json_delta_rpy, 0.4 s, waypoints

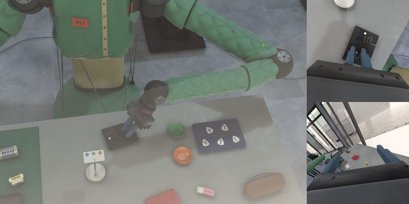R 816 -354 406, 39 92 -7, 89 -39 -23, 110. L 540 129 37, 25 -48 -84, -88 -47 0, 19. Camera 1330 81 1411, -55 9 -83, 6 100 7

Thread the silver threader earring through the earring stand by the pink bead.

{"right": {"position": {"x": 0.0, "y": 0.1, "z": 0.0}, "rotation": {"roll": 0.0, "pitch": -0.1, "yaw": 0.0}}, "left": {"position": {"x": 0.5, "y": -0.3, "z": -7.6}}}
